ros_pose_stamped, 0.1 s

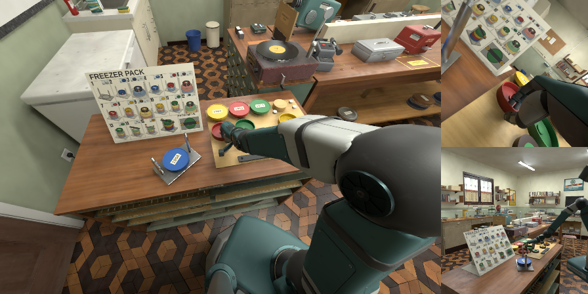R 391 405 851, 16 18 -97, 63 73 24, 13, tips 15 33 124, 21 61 126, 4 61 125. Base. Head 30 56. Camera 2 208 1421, 49 28 -83, 49 -87 0
pose: {position: {x: 0.3913, y: 0.4052, z: 0.8515}, orientation: {x: 0.346, y: 0.930, z: 0.115, w: 0.044}}
gripper: {position: 0.0132}
thumb: {thumb_x: 0.0149, thumb_y: 0.0325, thumb_z: 0.1243}
index: {index_x: 0.0213, index_y: 0.0606, index_z: 0.1255}
middle: {middle_x: 0.0041, middle_y: 0.0608, middle_z: 0.1254}
base: {forward: 0.0000, left: 0.0000, turn_left: 0.000}
head: {pan: 0.518, tilt: 0.976}

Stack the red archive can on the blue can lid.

pose: {position: {x: 0.3914, y: 0.4053, z: 0.8518}, orientation: {x: 0.345, y: 0.930, z: 0.115, w: 0.044}}
gripper: {position: 0.0042}
thumb: {thumb_x: 0.0149, thumb_y: 0.0375, thumb_z: 0.1243}
index: {index_x: 0.0213, index_y: 0.0556, index_z: 0.1255}
middle: {middle_x: 0.0041, middle_y: 0.0558, middle_z: 0.1253}
